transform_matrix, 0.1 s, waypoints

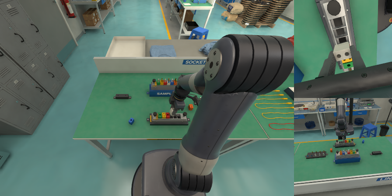R 389 -9 118, -7 10 -99, -100 -7 7, 33. Base. Head 0 52. Camera 16 153 713, 62 0 -78, 0 -100 0
matrix: 0.059 -0.996 -0.074 0.389 -0.993 -0.066 0.098 -0.009 -0.102 0.067 -0.992 0.118; gripper: 0.033
base: 0.000 0.000 0.000
head: 0.001 0.900

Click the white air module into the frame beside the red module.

matrix: 0.000 -0.997 -0.079 0.385 -0.995 -0.008 0.102 -0.011 -0.102 0.078 -0.992 0.113; gripper: 0.000
